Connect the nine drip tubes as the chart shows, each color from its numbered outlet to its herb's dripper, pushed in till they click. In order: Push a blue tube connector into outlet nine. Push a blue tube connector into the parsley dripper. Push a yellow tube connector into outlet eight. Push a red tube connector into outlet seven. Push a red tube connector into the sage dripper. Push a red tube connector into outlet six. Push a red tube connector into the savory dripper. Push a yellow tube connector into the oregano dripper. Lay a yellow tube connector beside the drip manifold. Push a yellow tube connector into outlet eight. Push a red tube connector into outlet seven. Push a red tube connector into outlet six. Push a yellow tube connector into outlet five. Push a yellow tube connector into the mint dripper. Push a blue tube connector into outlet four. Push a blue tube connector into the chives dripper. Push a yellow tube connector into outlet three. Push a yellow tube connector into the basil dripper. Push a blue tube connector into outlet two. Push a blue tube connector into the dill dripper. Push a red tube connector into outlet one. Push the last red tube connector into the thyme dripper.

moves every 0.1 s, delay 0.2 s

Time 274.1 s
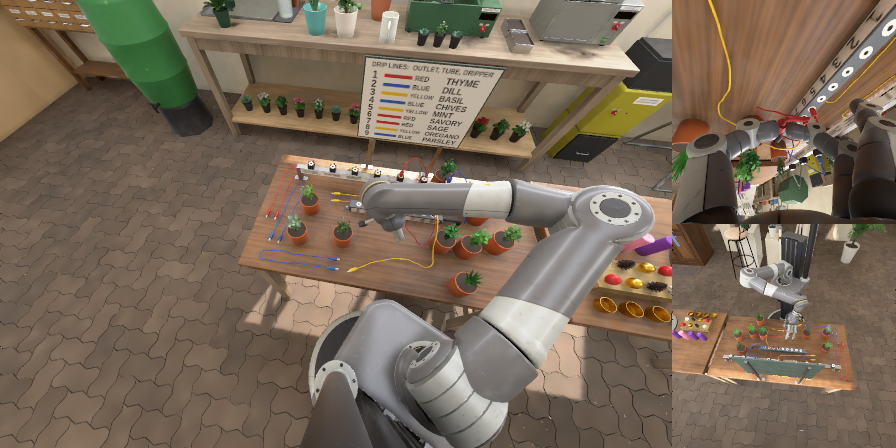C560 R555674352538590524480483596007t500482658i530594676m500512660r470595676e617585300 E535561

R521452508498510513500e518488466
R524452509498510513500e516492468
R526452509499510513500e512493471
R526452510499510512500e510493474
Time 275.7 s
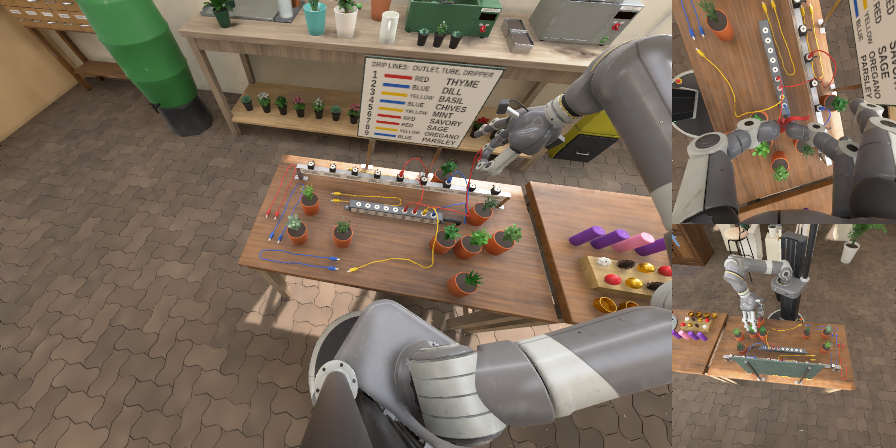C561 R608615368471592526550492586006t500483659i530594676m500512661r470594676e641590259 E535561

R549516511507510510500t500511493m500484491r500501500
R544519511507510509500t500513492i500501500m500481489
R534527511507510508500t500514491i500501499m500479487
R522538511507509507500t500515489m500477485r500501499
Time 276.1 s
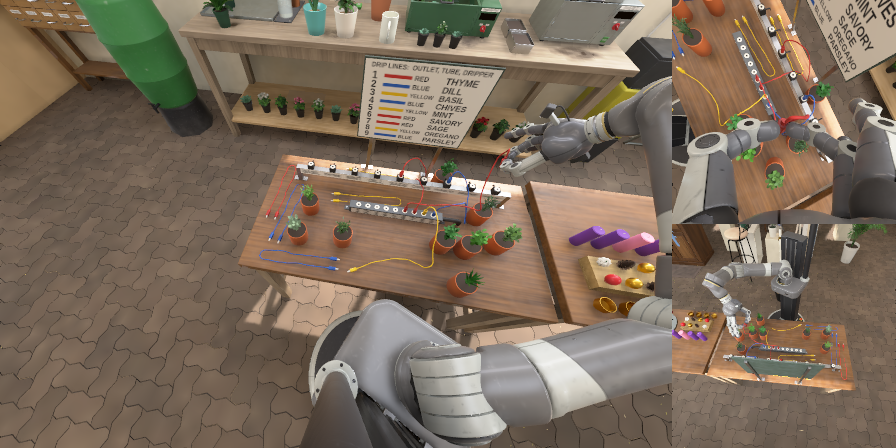C560 R628620373462585537562493578006t500483658i530593677m500512661r470593677e644601257 E535561

R513546510507508507500t500516489m500476484e502552489
R507551510506508506500e499554489
R505553510506507505500e497547488
R504553510506507505500
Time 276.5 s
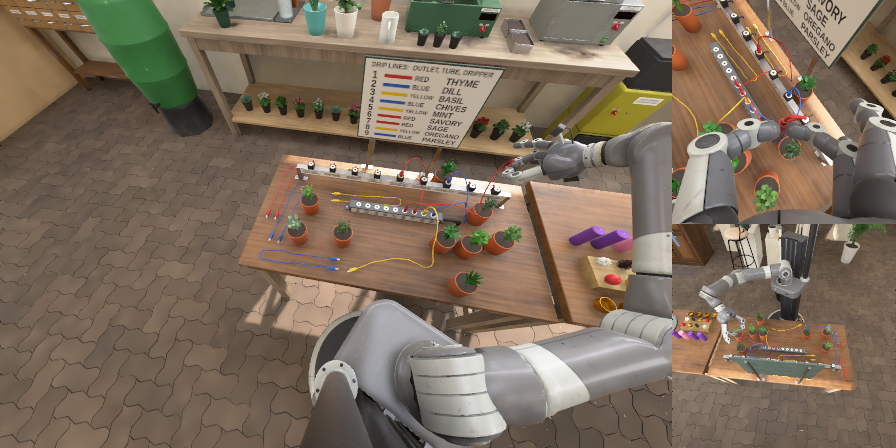C560 R639638378458574552574495567006t500483658i530594676m500512661r470594676e645625252 E535561

R504551510505506505500
R504548513504504503500e493530499
R505541520503503501500e495515507
R506530528
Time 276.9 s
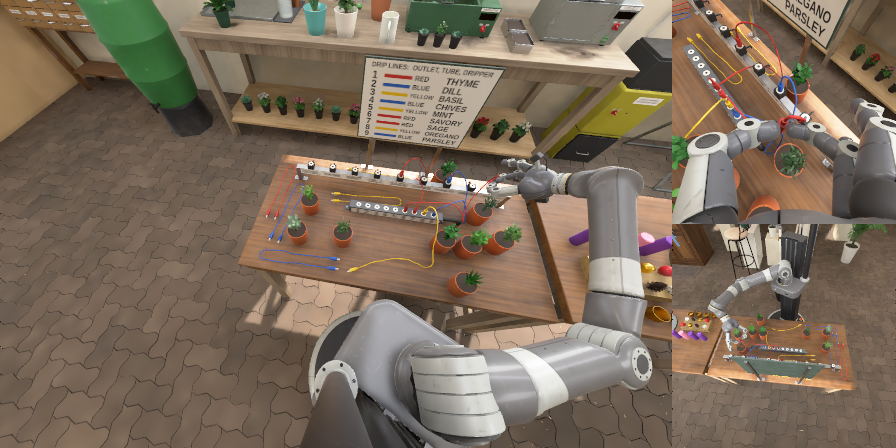C560 R641658382457567560579496561006t500483658i530594676m500512661r470594676e643639250 E535561

R506519532
R505512532t500516490m500474483
R504506526
R502503517
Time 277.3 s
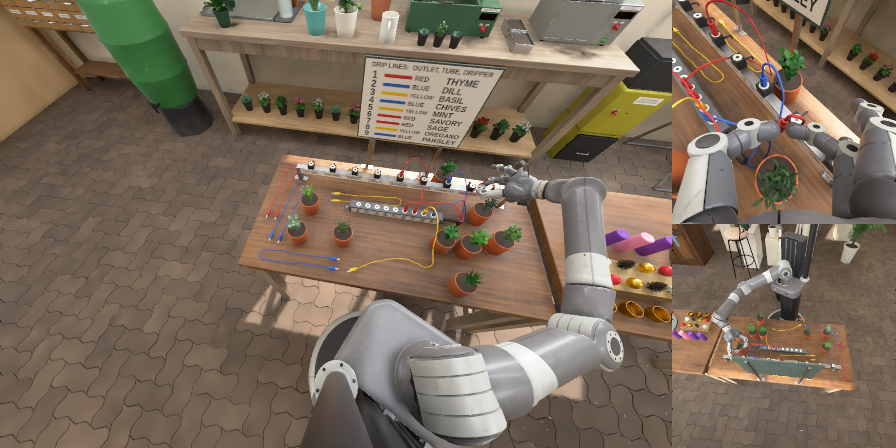C561 R645674395457565563581496559006t500483658i530594676m500512661r470594676e640642262 E535561

R501500509
R501499504t500516490m500476484
Rt500513492i500498501m500481488r500498501
Rt500510495i500497502m500486492r500496502
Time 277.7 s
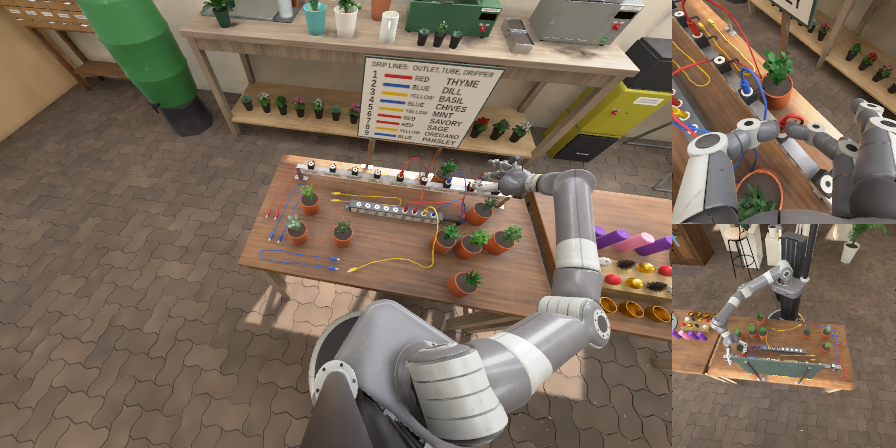C560 R646675401458565563581496559006t500483659i530594676m500512661r470594676e639641267 E535561

R499500500t500509495i500498501r500498501
Ri500501500r500501500
R500500499
R501499497501500499500
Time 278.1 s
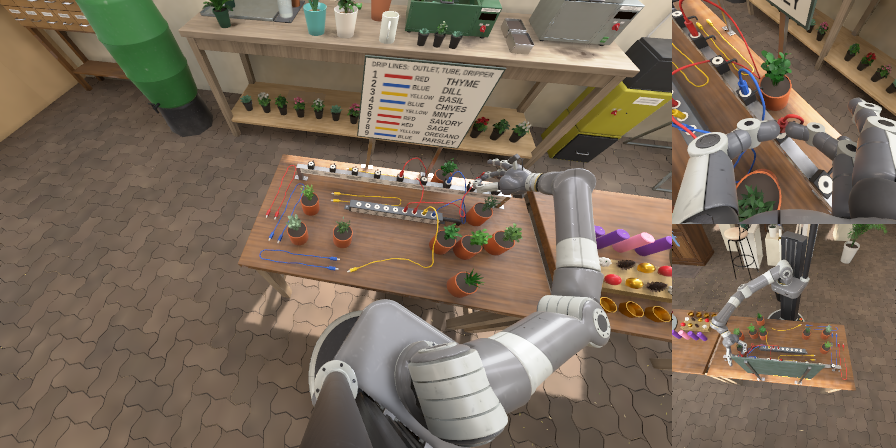C560 R646675402458565563581495559006t500483659i530592677m500512661r470592677e639641267 E535561

R503499495503500498500
R505499493504500498500
R505500493504500498500e503503486
R502502495502500498500e503499489
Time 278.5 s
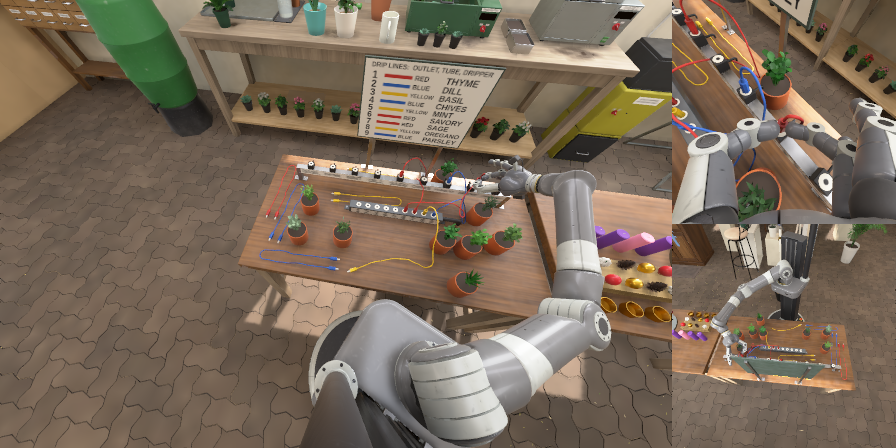C560 R646675400459565564581493558006t500483659i530594677m500512661r470594677e639642265 E535561

R500505498501500499500e502498495
R499505502
R498503504
R496502505t500511494i500501499m500484491r500501500
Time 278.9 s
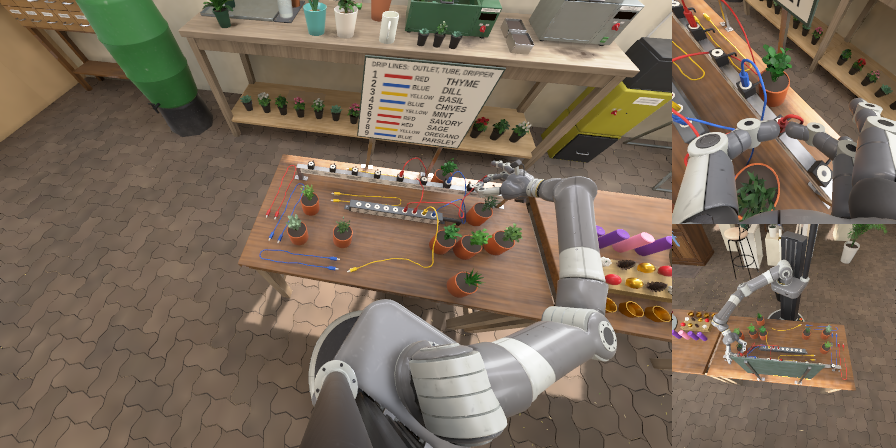C560 R647676399461563567581489558006t500483659i530594677m500512661r470594677e640643260 E535561

R496502505t500512493m500482489
R497502505t500514492m500479487
R497500504t500511494i500498501m500484490r500498500
Rt500509495i500498501m500486492r500499500
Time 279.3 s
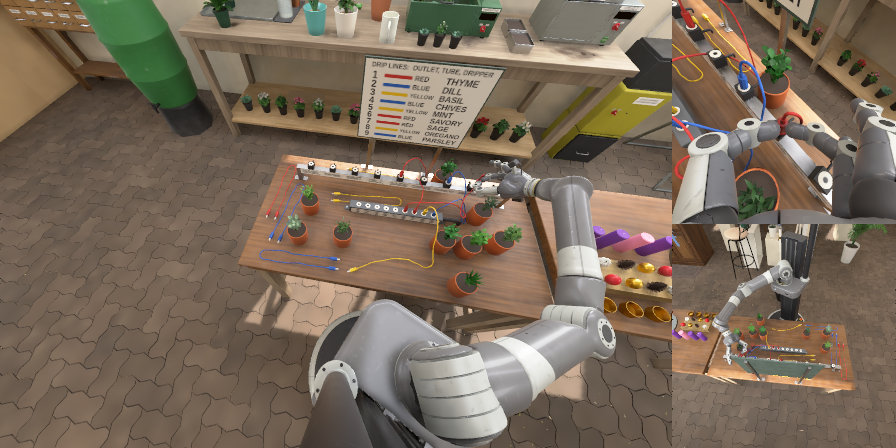C560 R646677400461563567581489558006t500483659i530594676m500512661r470595677e640643262 E535561

Ri500499501r500499500
hold
hold
R500500500500500503500
R501501500501500505500
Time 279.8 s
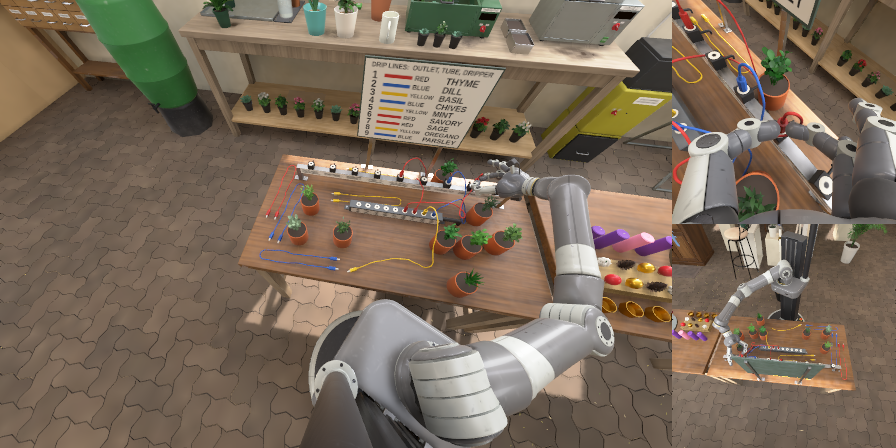C560 R646677401461563567581489558006t500483659i530594677m500512661r470594677e639642263 E535561

R501503500501500506500
R500503499501500506500e500501502
R501503499
R501503500t500510494i500501499m500485491r500501500
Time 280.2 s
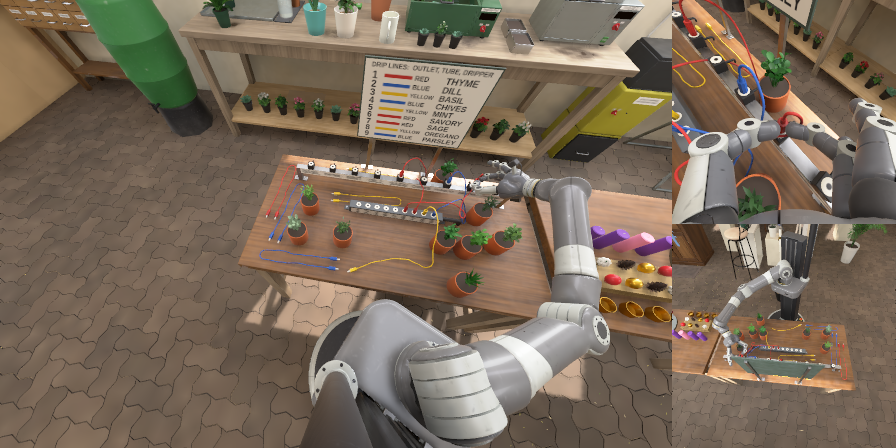C560 R646677401457560567581493558006t500483659i530594677m500512661r470594677e639644263 E535561

Rt500509495m500486492
Rt500511494m500484491
Rt500512493m500481489
Rt500514492m500479487
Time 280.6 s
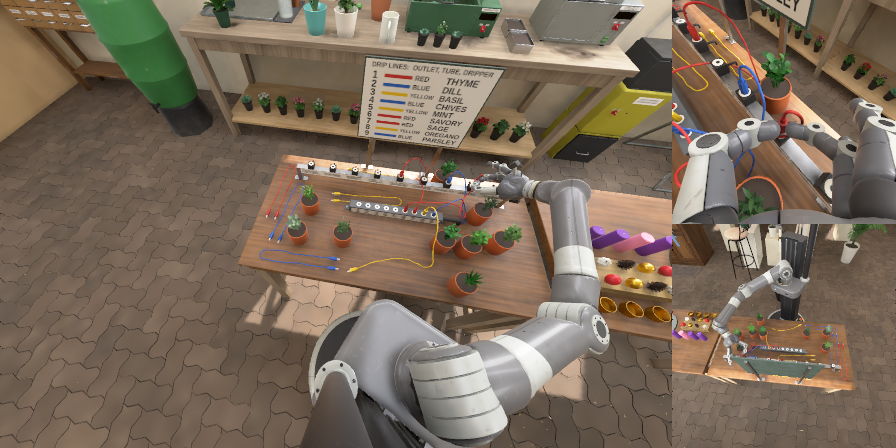C560 R646678401455558568581495558006t500483659i530594677m500512661r470595677e639644264 E535561

Rt500516490m500476484
R501502499t500517489m500474482
R501504499
R501507499
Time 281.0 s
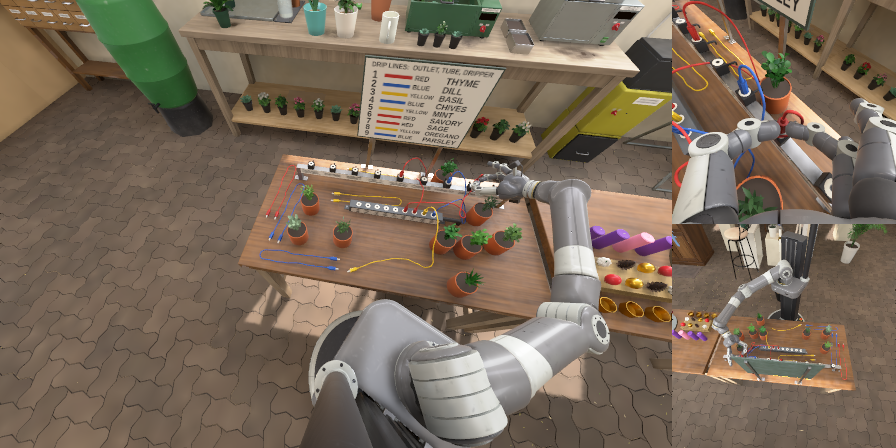C560 R646678401455558568581495558006t500483659i530594676m500512662r470595677e639644264 E535561

R501509499e501499499
R501510499e501498499
R501510499
R501510500
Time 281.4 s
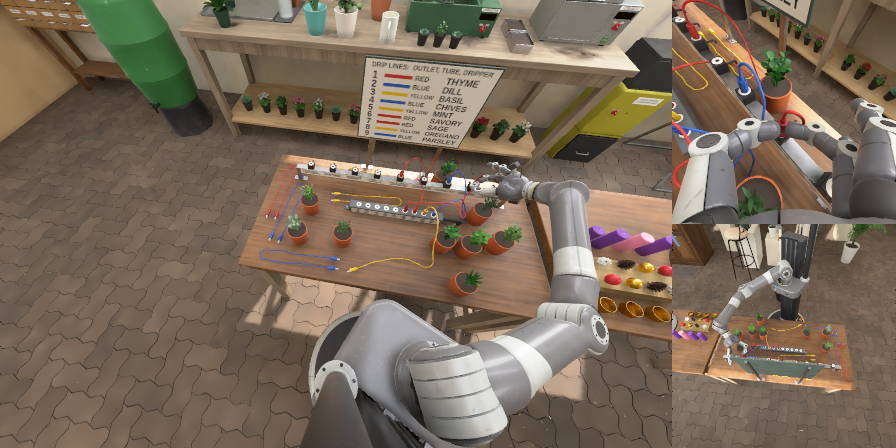C560 R646679401455558568581495558006t500483659i530594676m500512661r470595677e639644263 E535561

hold
R500504501
R500500501
hold
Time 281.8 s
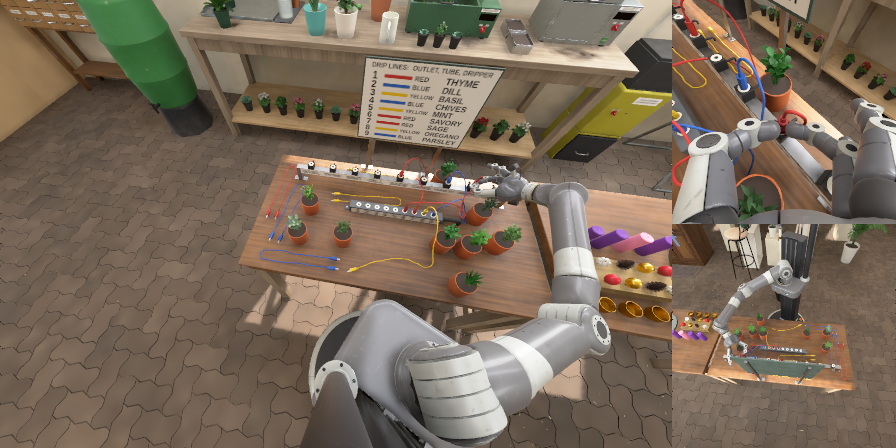C560 R646680401455558568582495558006t500483659i530594676m500512662r470595677e639644263 E535561

hold
R500501500500502500500
R499502500500505500500t500516490m500476484e504498492
R499504500500508500500t500517489m500474482e504499484
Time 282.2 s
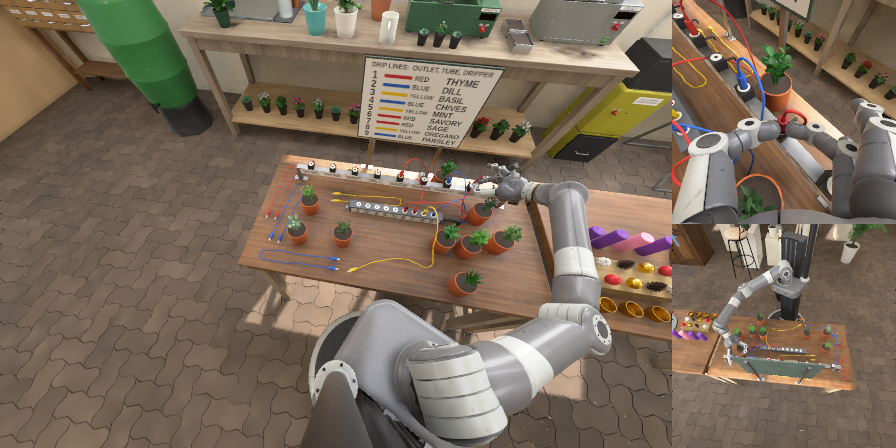C560 R646680401455558568581495558006t500483659i530594676m500512662r470595677e639643263 E535561

R499506499500510500500
R500507500500504500500
R500507501500497500500
R500507502500493500500
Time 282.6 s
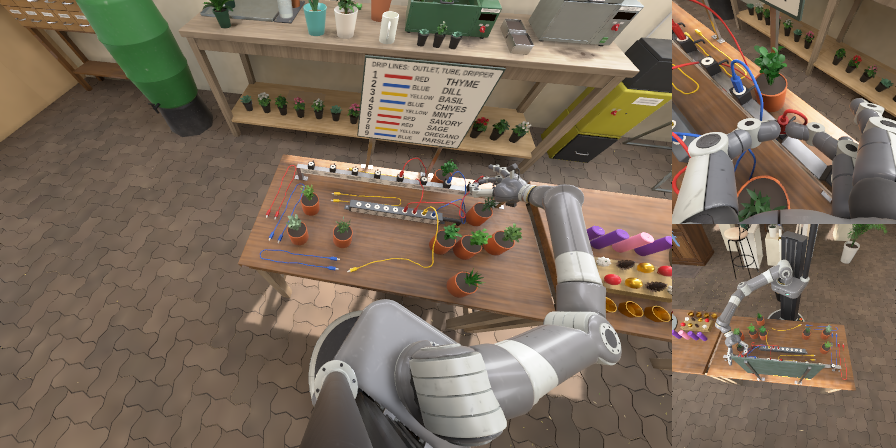C560 R646680401463558572587496548006t500483659i530595676m500512662r470595677e641643257 E535561

R501506501500492499500
R500505501499495499500
R500504501
R500501501
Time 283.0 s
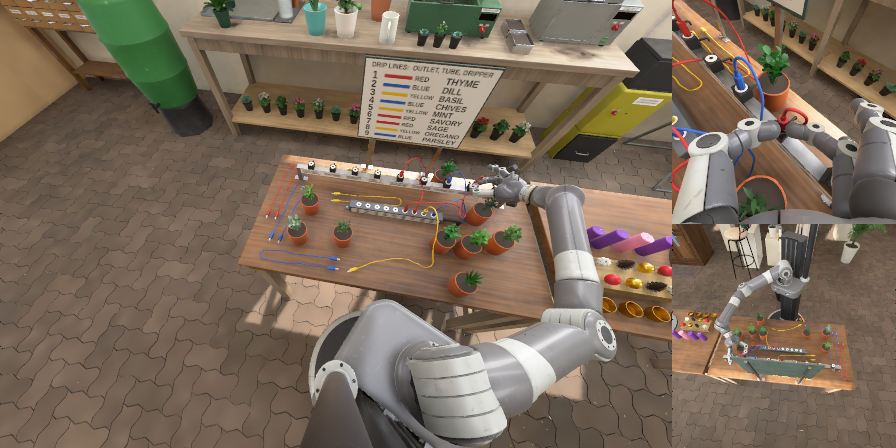C560 R646681401457558570583495555006t500483659i530595676m500512662r470595677e640643261 E535561

R500499501
R500498501
hold
hold
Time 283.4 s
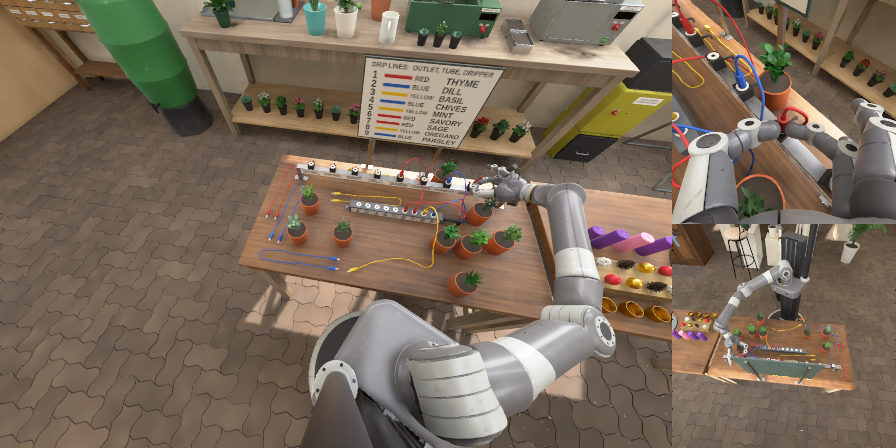C560 R646681401457559568583495556005t500483659i530595676m500512662r470595677e640643262 E535561

hold
Rr500514492
hold
Rr500514492
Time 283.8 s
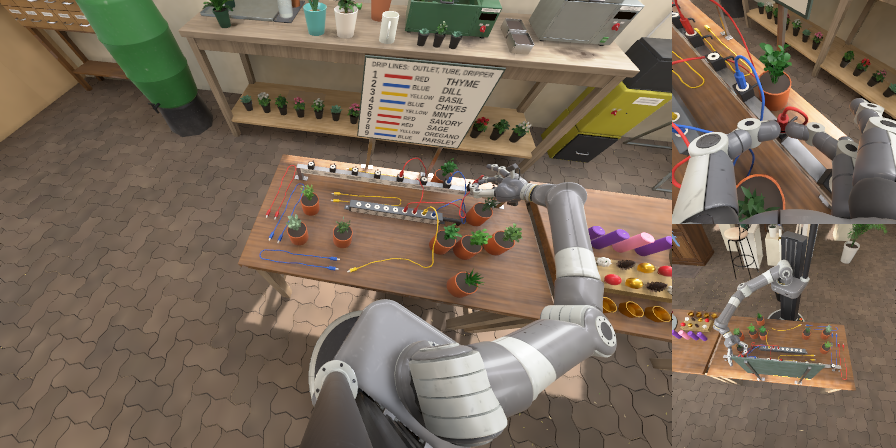C560 R646681401457559568583495556005t500483659i530595676m500512662r470597676e640642262 E535561

Rr500511493
Rr500508495
hold
hold
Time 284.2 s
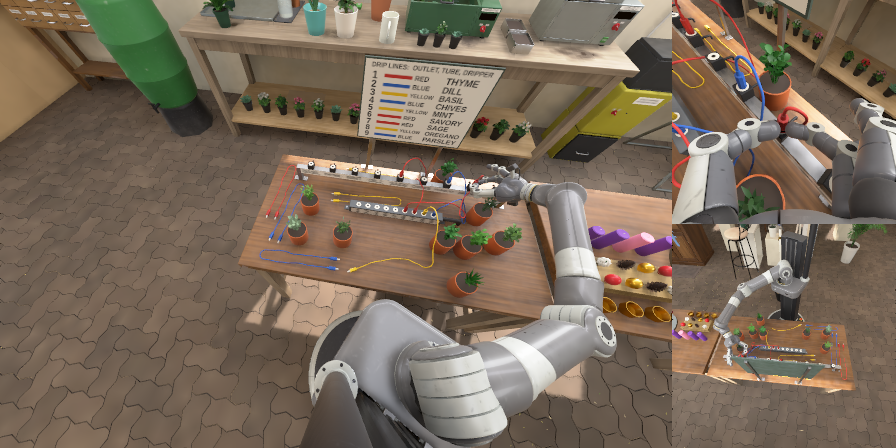C560 R646681401457559568583495556005t500483659i530595676m500512662r470612667e640642262 E535561

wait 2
R500498500501502500500
R500497500501506500500
R499497499500511500500
R498498499500516500500
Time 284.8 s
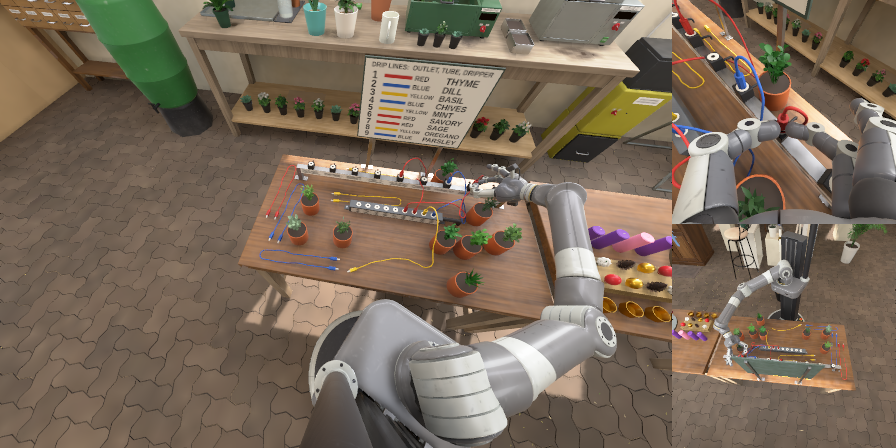C561 R646681401457559569583495555005t500483659i530595676m500512662r470615665e640643261 E535561

R498499499500518500500
R498499499500518500500
R498500499501516500500
R499501499501512500500
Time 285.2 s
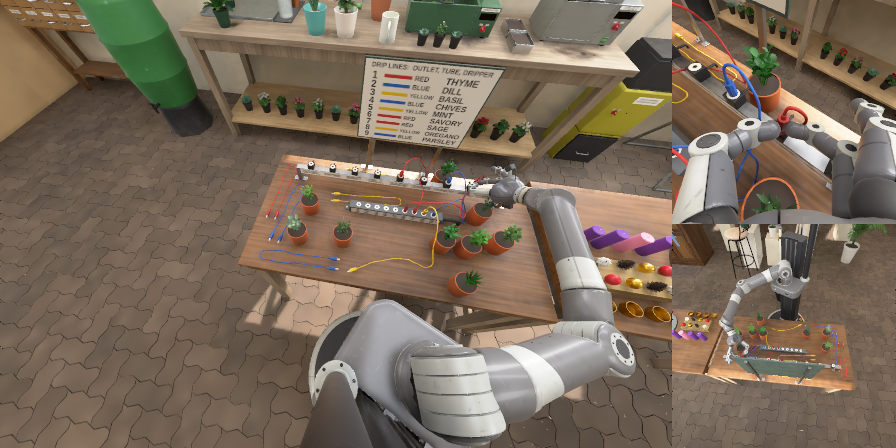C560 R646680401473559576593496536005t500483659i530595676m500512662r470615665e642640252 E535561

R499501500500506500500
R500501500500502500500
Rr500498501
Rr500499500
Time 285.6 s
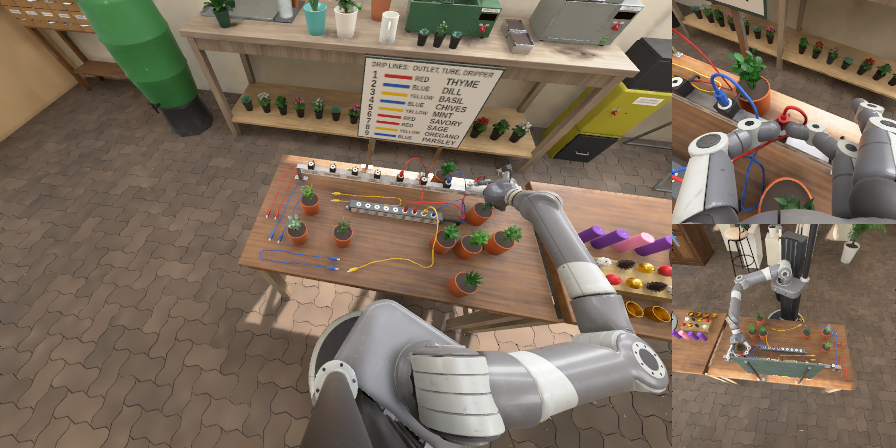C560 R646680401488558580598495519005t500483659i530595676m500512662r470616664e645634247 E535561

hold
R501502500500495500500r500498501
R501502501499490500500r500497502
R502502501499486500500r500500501
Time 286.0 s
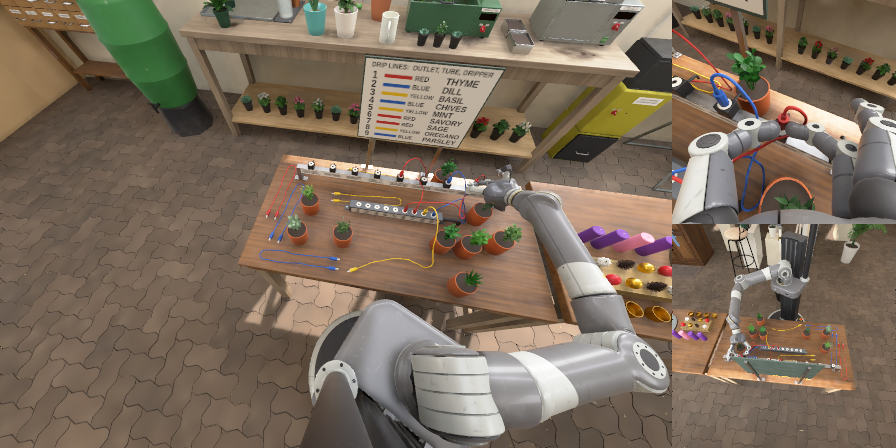C560 R646680400488558580598495518005t500483659i530595676m500512662r470616664e645634247 E535561

R502503501500483500500
R502506501500486500500
R501508501500491500500
R500509501500495500500
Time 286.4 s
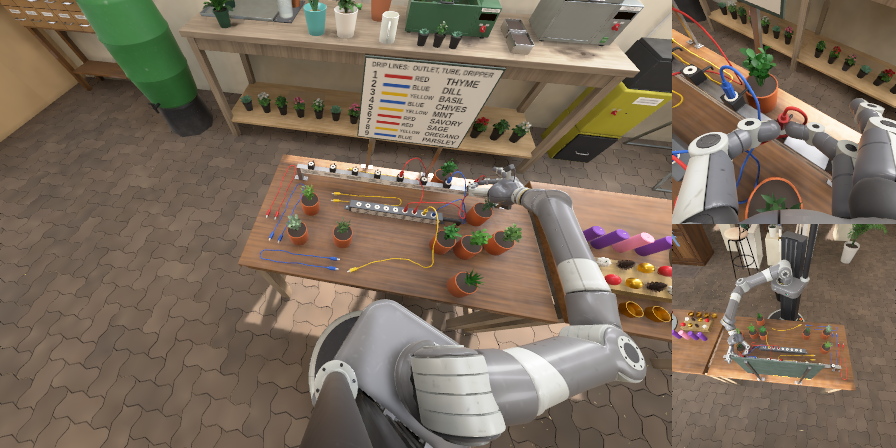C560 R646680401472558576593495537005t500483659i530595676m500512662r470616664e643640252 E535561

R500510501500497500500
hold
hold
R500505501
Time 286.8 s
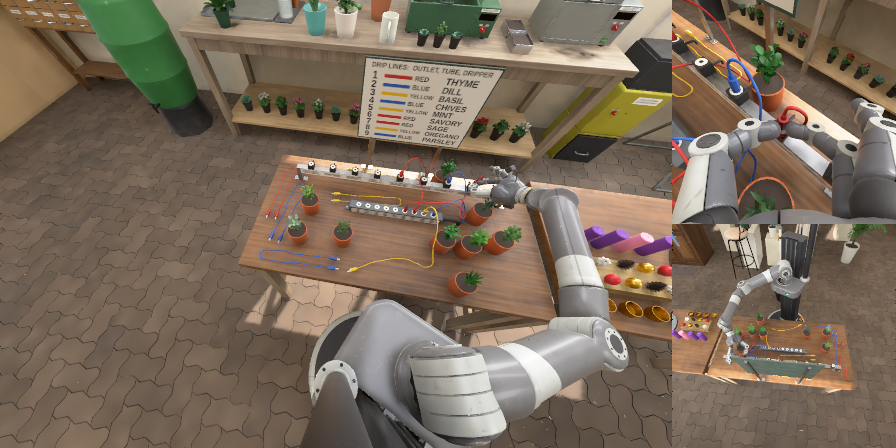C560 R646681401465558574589495546005t500483659i530595676m500512662r470616665e641642256 E535561

R500502501
hold
hold
Rt500495499i500524486m500508498r500509492
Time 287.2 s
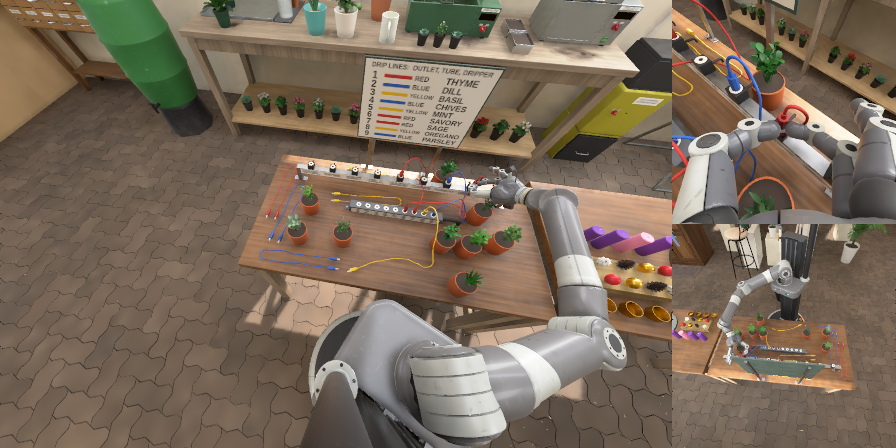C560 R646682401465558573589495546005t500483659i530595676m500512662r470616665e641642256 E535561

Rt500490500i500530481m500513497
Rt500489500i500521486m500515497
Rt500493500i500512491m500513499
Rt500498499
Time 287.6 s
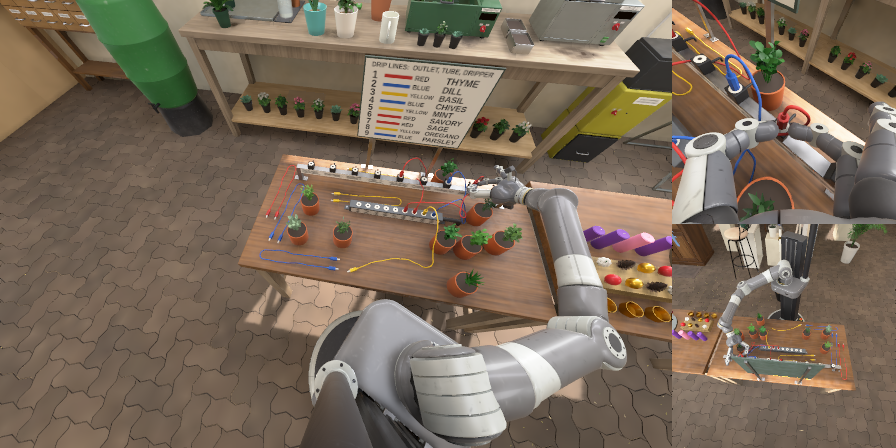C561 R646683401465558573589495546017t500479658i530618663m500518659r470623658e641642256 E535561

Rm500500501
Rt500501500m500496502
hold
R499498500
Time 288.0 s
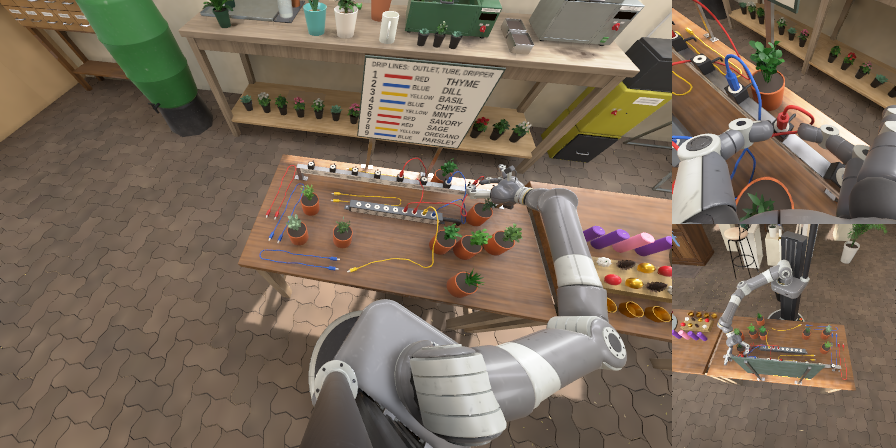C560 R646682401465558573589495546029t500474657i530624657m500526659r470625657e641643256 E535561

R499495501
R499492501
R498489502
R498489502
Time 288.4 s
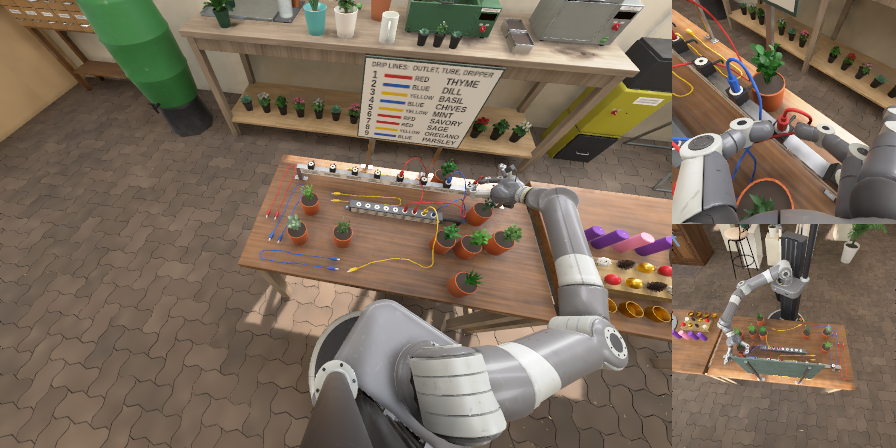C560 R646681401465558573589495546025t500475658i530625657m500523660r470625657e641642256 E535561

R499490502
R499494501
hold
R500499500
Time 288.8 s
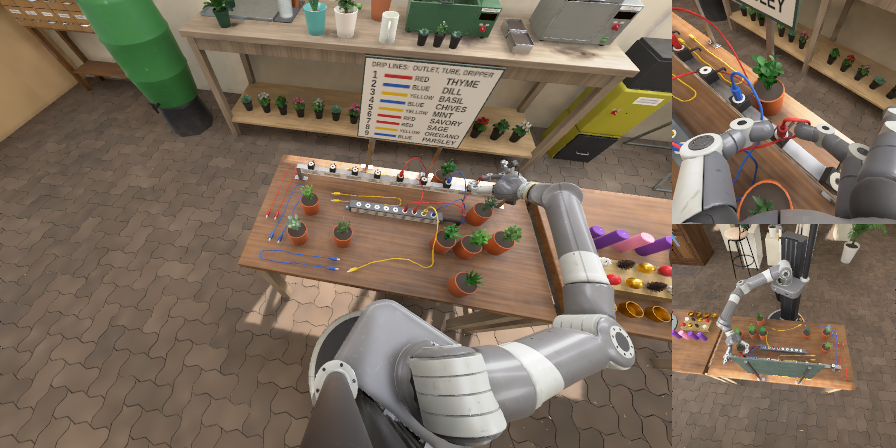C560 R645677402465558573589495546025t500475658i530625657m500523660r470625657e642639256 E535561

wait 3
R499501501
R499501502
R499501503
hold
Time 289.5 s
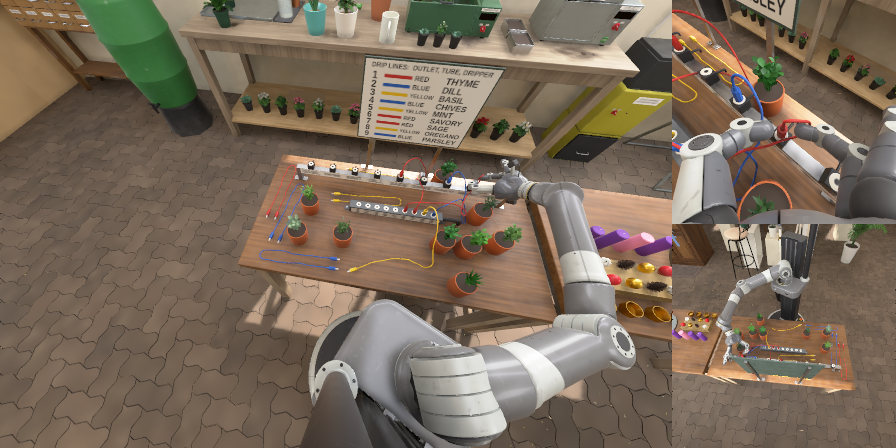C560 R645677402465558573589495546025t500475658i530625657m500523660r470625657e642639257 E535561

R500500501
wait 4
Rt500503500m500495500
Rt500504500
Rm500495500
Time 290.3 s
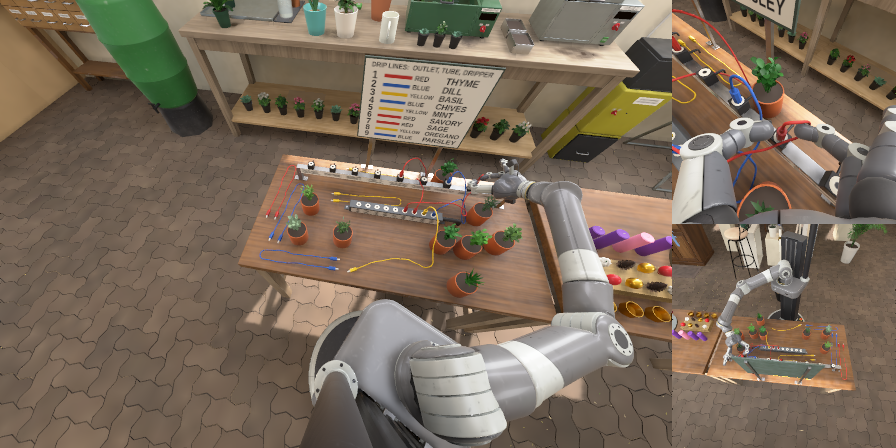C560 R645677403465558573589495546024t500475658i530625657m500523660r470625657e642639257 E535561

Rt500504500m500495500
Rt500504500m500495500
Rm500495500
Rt500504500m500494500
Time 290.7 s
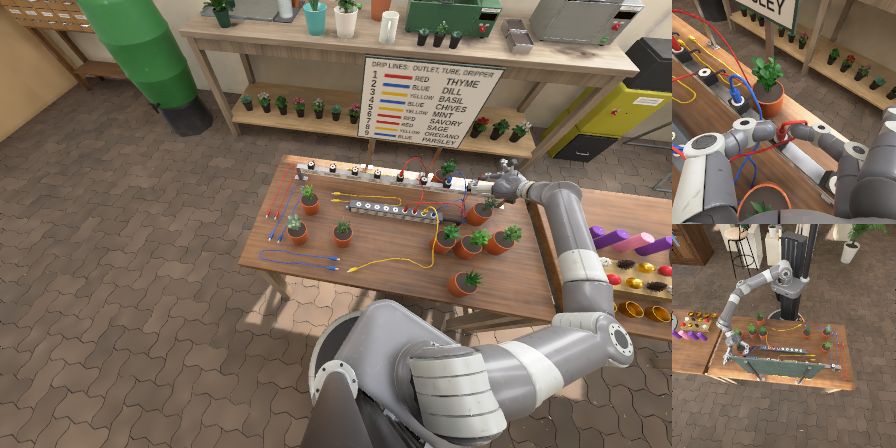C560 R645677403465558573589495546016t500479658i530625657m500517660r470625657e642639257 E535561

Rt500504499m500494499
Rt500501499m500494499
Rm500498499
Rt500507496i500497503m500489494r500496503
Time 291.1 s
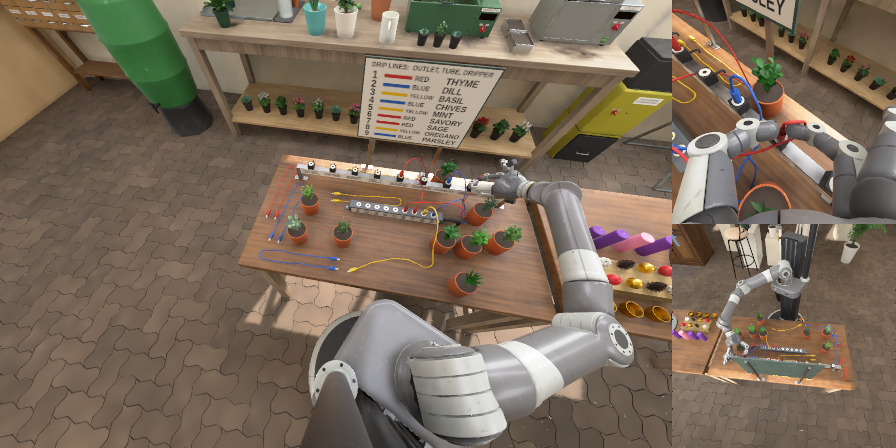C560 R645677403465558573589495546006t500482659i530625657m500512661r470625657e642639257 E535561

Rt500513493i500493506m500481488r500493506
Rt500517490m500476483r500492506
Ri500492506m500475483r500492506
Ri500492506r500492506
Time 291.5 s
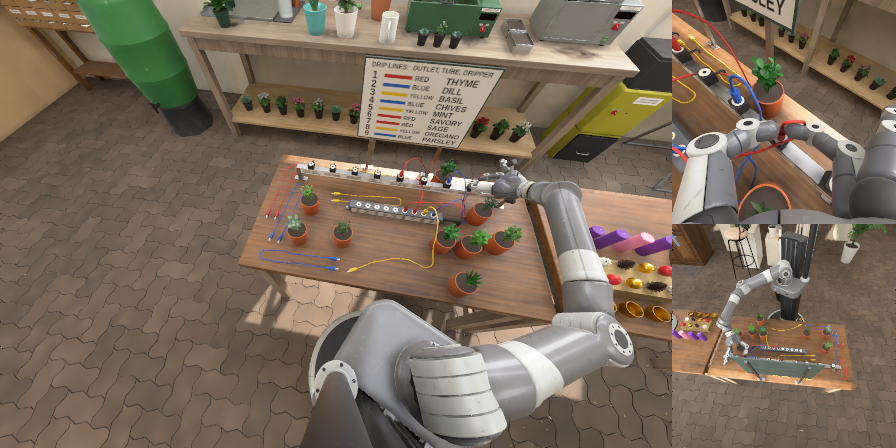C560 R645677403465558573589495546006t500482659i530622659m500511661r470621659e642639257 E535561

Ri500492506r500492505
Rt500517489i500492505m500474482r500492505
Ri500492505r500492505
Ri500492505r500493504
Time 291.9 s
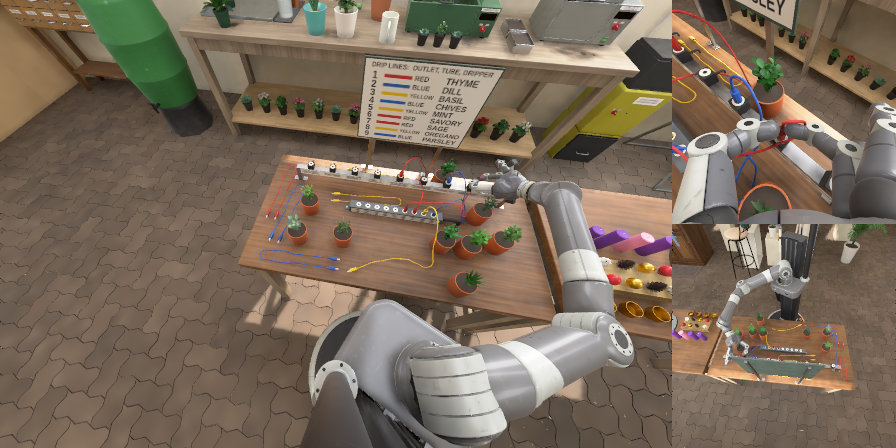C560 R645677403465558573589495546006t500482659i530613667m500511661r470612667e642639257 E535561

R499502501i500492505r500493504
R499504501i500493504r500493504
R499507500
R500509500r500494503
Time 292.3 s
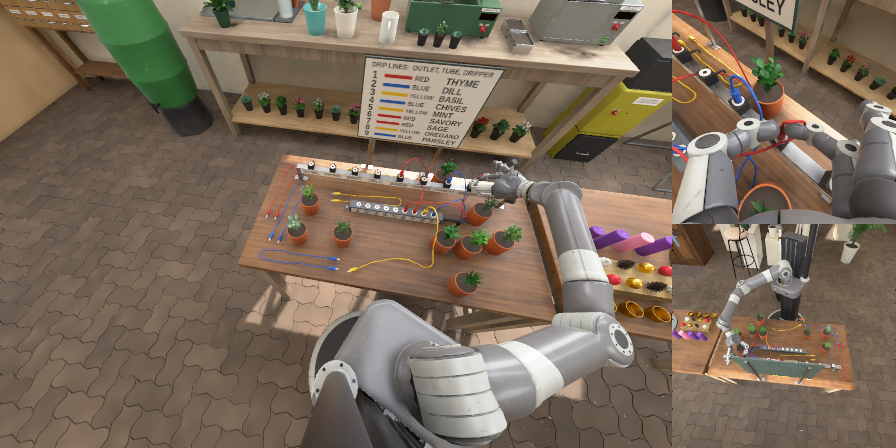C560 R645677403465558573589495546006t500482659i530603673m500511661r470603672e642639257 E535561

R500509500499500500500
R500508501
R500506501
R499503500
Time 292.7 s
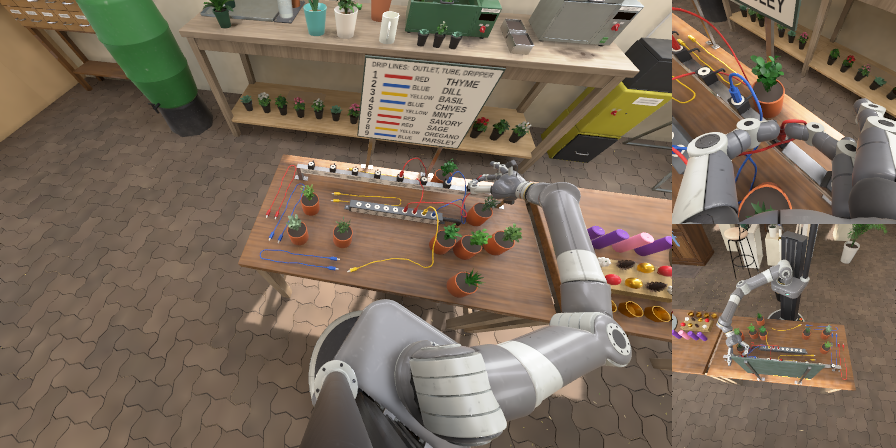C560 R645678403465558574589495546006t500482659i530599675m500511661r470596675e642640258 E535561

R499501500
R499500501
hold
hold
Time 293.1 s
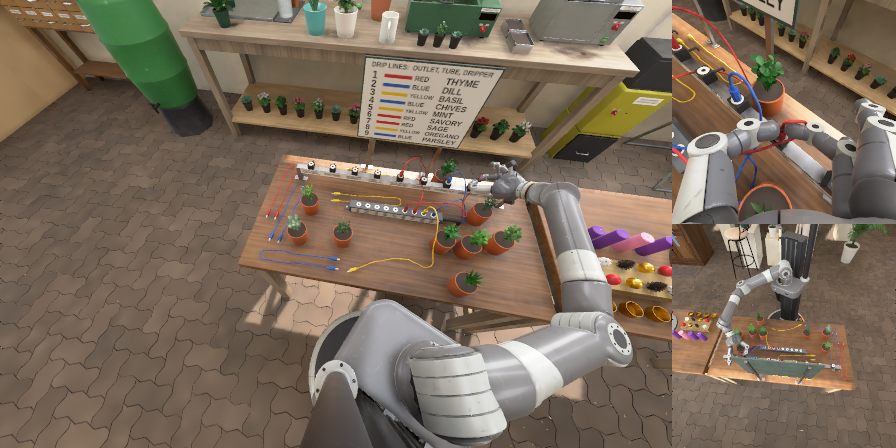C560 R645678403465558573589496546005t500482659i530599675m500511661r470595676e642639257 E535561

Rt500515491i500501499m500477484r500502499
Rt500506495i500512493m500490491r500513494
Rt500496499i500521487m500505497r500519489
Rt500492501i500521485m500511499r500522486
Rt500491501i500513490m500513500r500516489
